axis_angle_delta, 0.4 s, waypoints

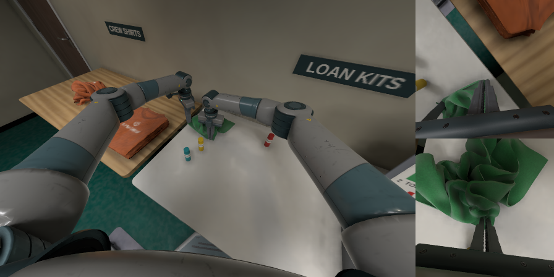R 687 61 16, 1 0 -100, -18 -98 0, 5. L 773 209 56, 0 0 -100, 81 58 0, 4. Base. Head 7 49. Camera 134 11 639, 65 8 -75, 12 -99 0

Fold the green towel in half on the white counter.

right position: 0.1 -0.2 1.5; rotation: -0.14 0.42 -0.90 0.9; gripper: 0.0
left position: 0.0 -0.1 1.0; rotation: -0.58 0.24 0.78 1.9; gripper: 0.0
base: 0.0 0.0 0.0
head: 0.0 -0.1
